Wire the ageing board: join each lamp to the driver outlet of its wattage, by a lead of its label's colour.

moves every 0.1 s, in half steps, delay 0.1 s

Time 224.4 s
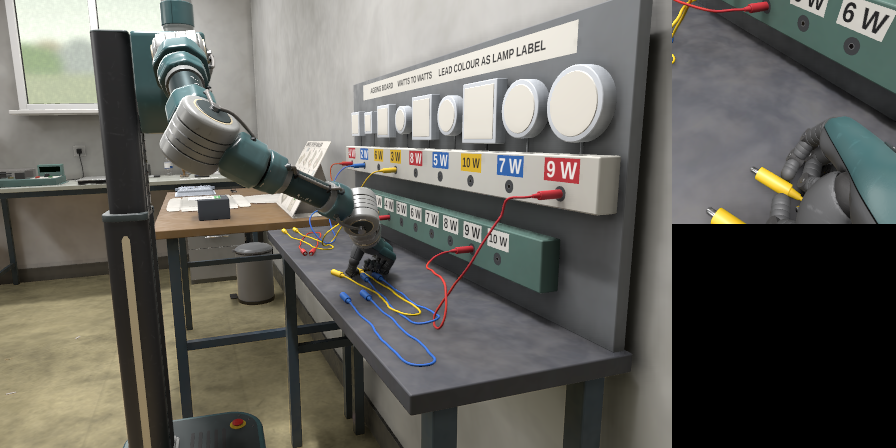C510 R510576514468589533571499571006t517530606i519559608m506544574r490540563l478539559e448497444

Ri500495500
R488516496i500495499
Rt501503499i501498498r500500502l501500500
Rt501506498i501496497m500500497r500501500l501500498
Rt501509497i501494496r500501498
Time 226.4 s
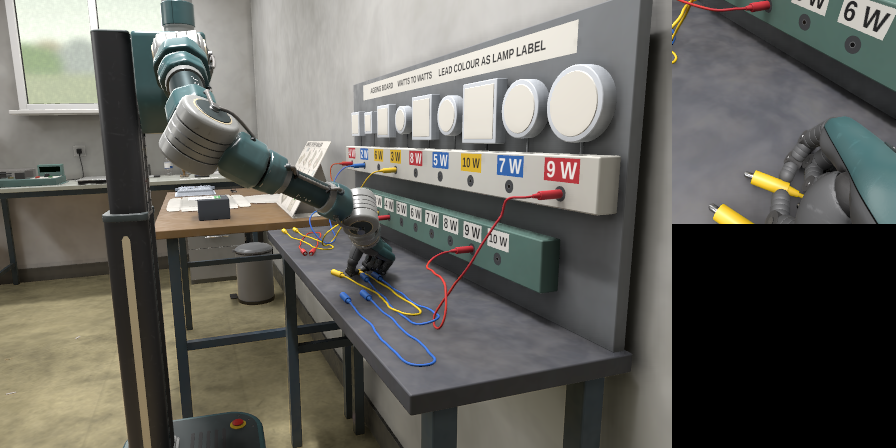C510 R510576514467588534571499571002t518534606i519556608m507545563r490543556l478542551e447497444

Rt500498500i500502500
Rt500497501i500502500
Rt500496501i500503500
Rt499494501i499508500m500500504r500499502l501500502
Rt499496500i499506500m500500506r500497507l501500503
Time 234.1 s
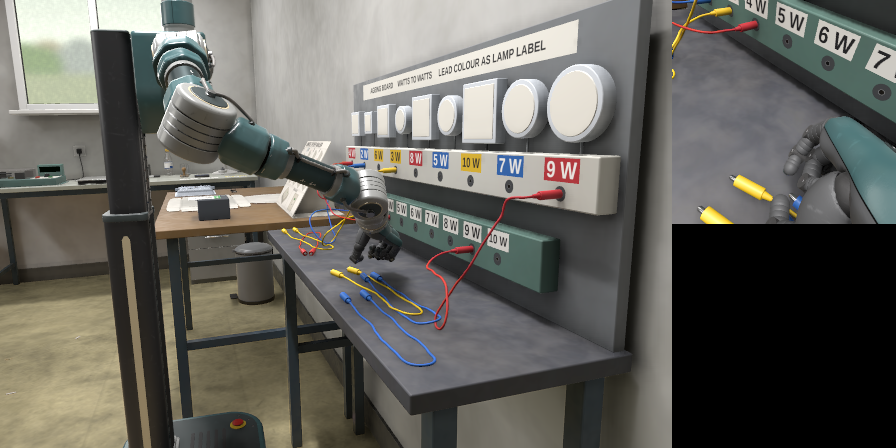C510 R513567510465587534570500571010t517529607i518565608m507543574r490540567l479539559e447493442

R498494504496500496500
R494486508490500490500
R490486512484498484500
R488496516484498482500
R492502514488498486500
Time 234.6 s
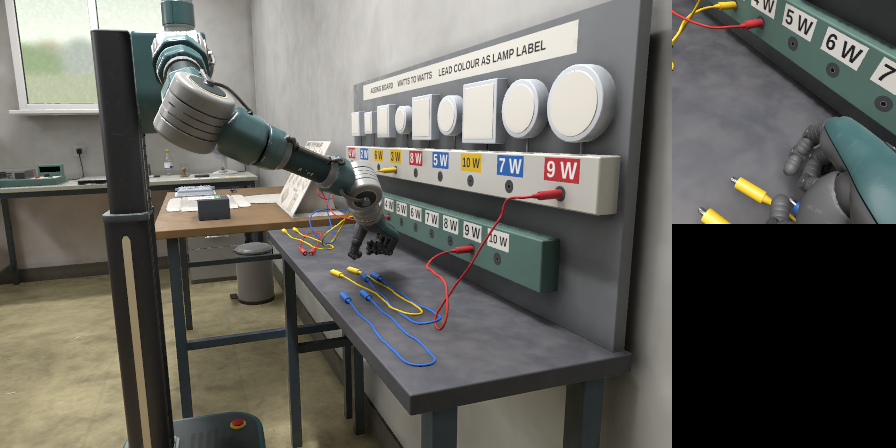C510 R512566511472592526570500572010t517529607i518565608m507543574r490540566l479539559e447489440

hold
R498498502498500498500
hold
hold
R492522506
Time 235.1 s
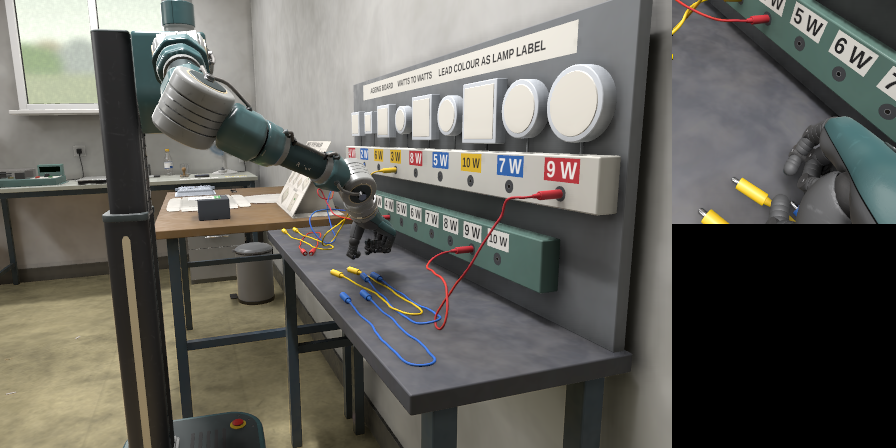C510 R512566512476595523570500572010t517529607i518565608m507543574r490540566l479539559e447487439

R486542512500502500500
R484546512
R488538510
R490532508
R494526506
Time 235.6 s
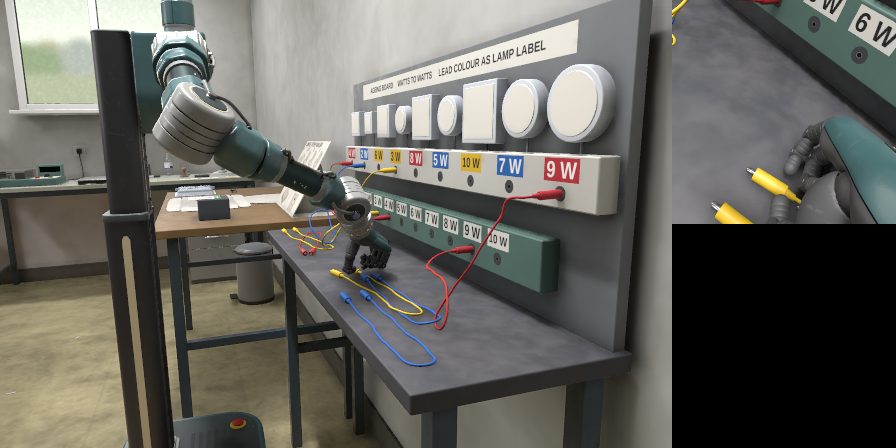C510 R509576514476594523570500571010t517529607i518565608m507543574r490540566l479539559e446493441

R496514504
Rt500503501i500497500
R496508502t500504501i500495500
hold
Ri500495500
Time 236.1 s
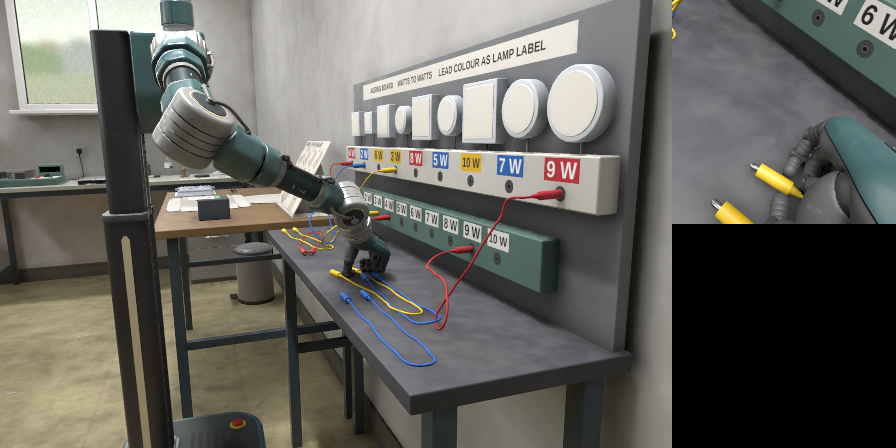C510 R509577514477595523570500571007t518531606i518562608m507543574r490540566l479539559e446494442

Ri500495500
Rt499503500
Ri500495500
Rt499500500i500499500
Rt500503499i501497498m500500498r500500498l500500499
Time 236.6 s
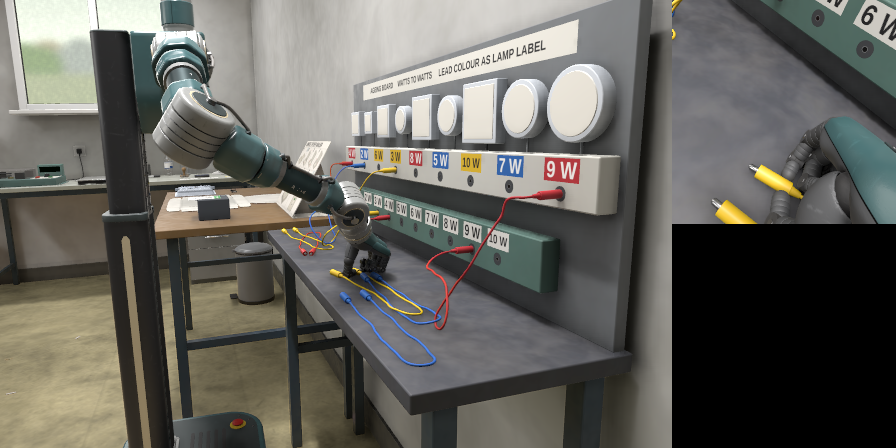C510 R509577514477595523570500571003t518532606i518557608m507543574r490540566l479539559e446494442

Rt500506498i501495497m500500497r500500497l500500497
Rt500507498i501494497m500500497l501500497
Ri501493497m500500497r500500497
R494506502t500506498m500500497r500500497l501501498
Rm500500497l500500498
Rm500500497r500500497l500500498
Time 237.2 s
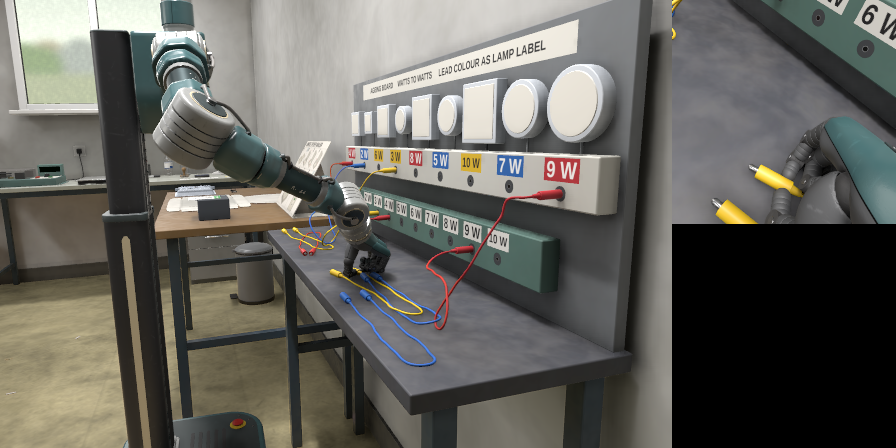C510 R509577514477595523570500571001t519534605i519557607m507543569r490540562l479540556e446495442

Rm500500497l500500498
Rm500500497r500500497l500501498
hold
Rm500501498r500501498l500501498
hold
hold
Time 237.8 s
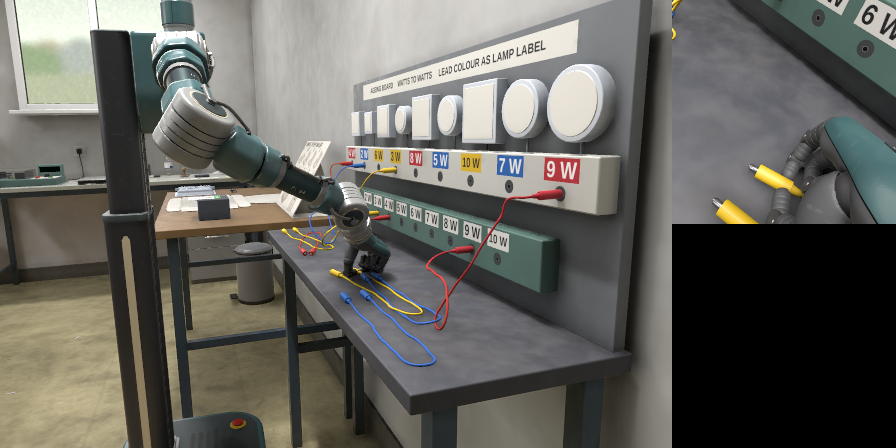C510 R509577514477595523570500571001t519535605i519557607m507544564r490541557l478541551e446494442

Rt500510496i502489495m500501499r499501499l500501500
Rt501512494i503487493e486520506
Rt501513494r500501499e472536510
Ri503487493r500501499e468544514
Re468544518
R494506500e466546522
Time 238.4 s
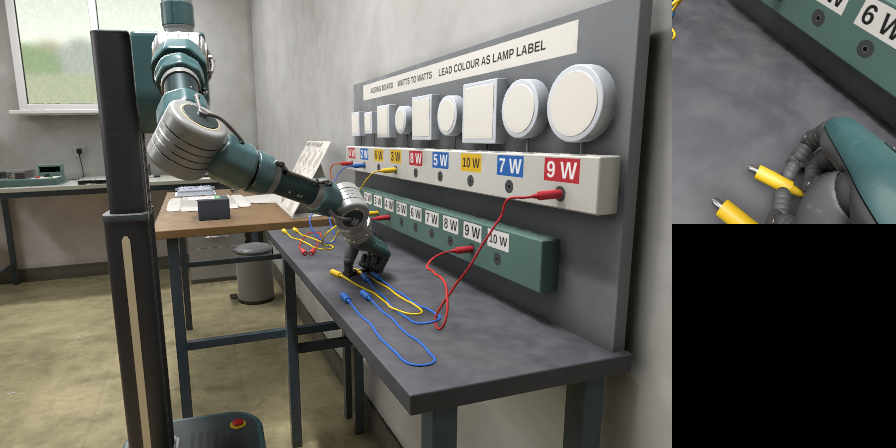C510 R509577514477595523570500571001t519535605i519556607m507545563r490542556l478542551e442500444

Re466548526
Re466550528
R494490498e474528516
R494466496e488498494
R500442484500506500500
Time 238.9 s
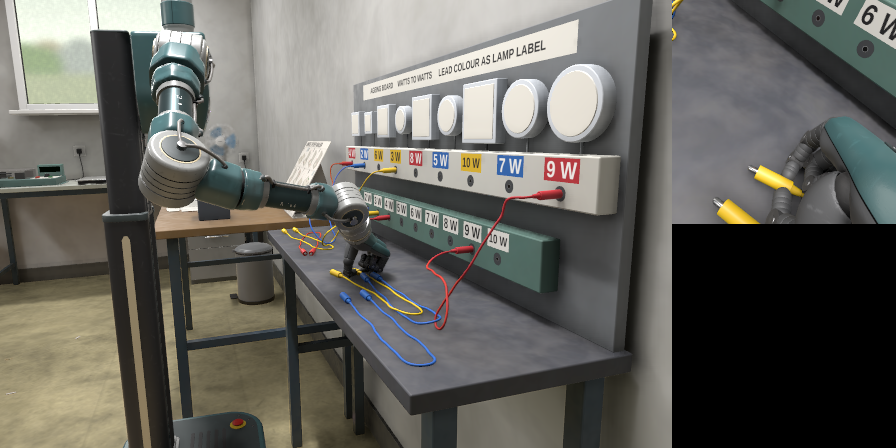C510 R509577514477595523570500571001t518535605i519556607m507545563r490542556l478542551e434510449

R499432466500514498500t501508496i502491495r500501499l500500499
R503430446500522496500t500505498i501494497m500500499
R505436430500530496500t500506498i501493497
R509450430502534496500t501508496i502491495
R513466440502536496500t501510495i502490494
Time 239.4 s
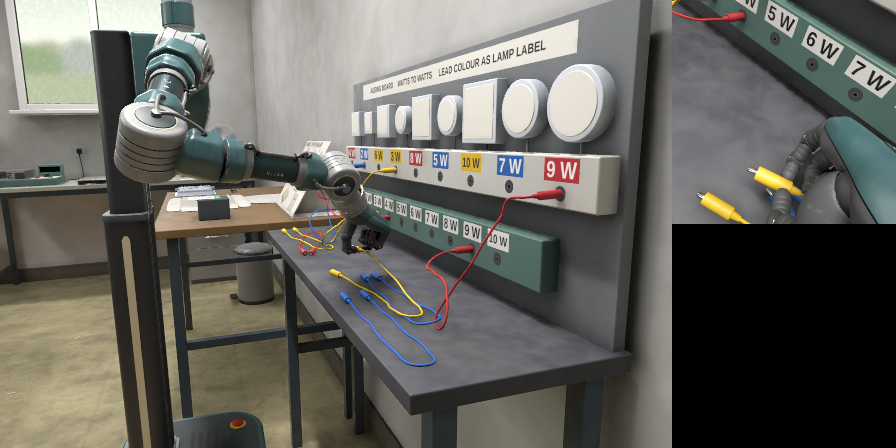C510 R510561503483595526581498559002t518534606i519557608m507545562r490543555l478542550e428498440

R515478450502538496500t501511494i502488493m500500501
R515486458500538496500t502513493i502487492
R515492464500538496500
R518494468502538496500t503509496i498491495
R518496470502538496500t503506497i499494497m500500499
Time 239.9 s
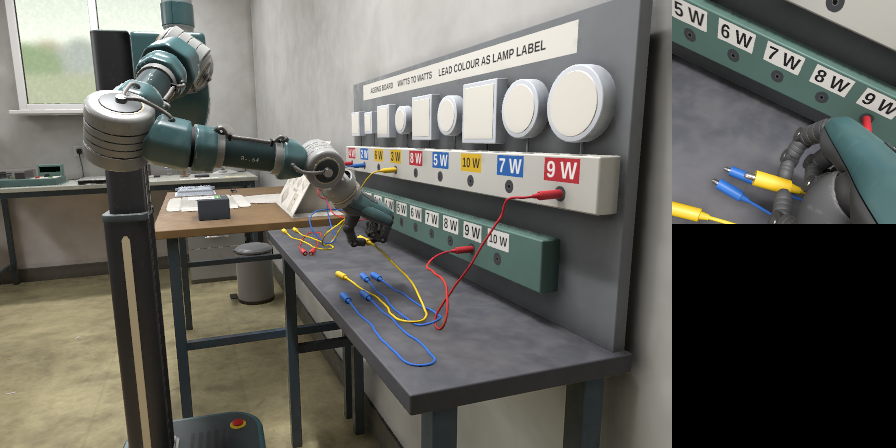C510 R515555489496595531596494528001t517535606i521556607m507545563r490543555l478542550e418495438

R518496470500538496500
R518496470500538496500t501506497
R518496472500538496500
R518496472500538496500
R518496470500538496500
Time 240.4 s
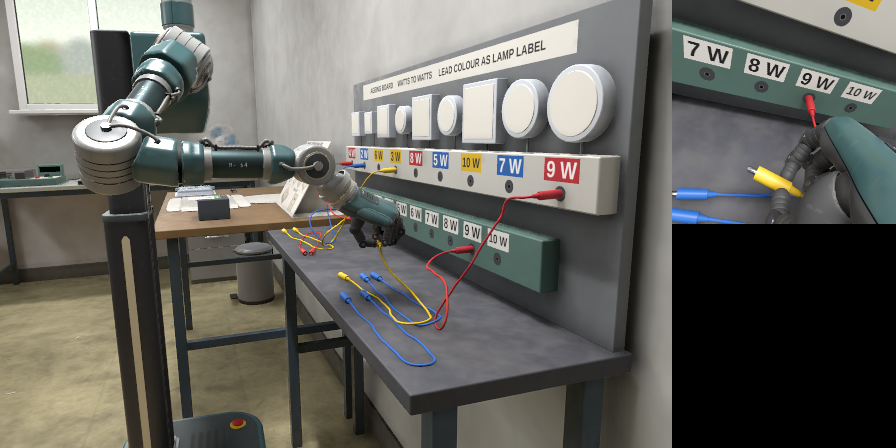C510 R520554481509595531600491497002t519534606i519556608m507545562r490543555l478542550e412505444

R518496470500536496500
R518496472500536494500
R518496472500538494500
R518496472502538496500m500500501
R520496472502538496500
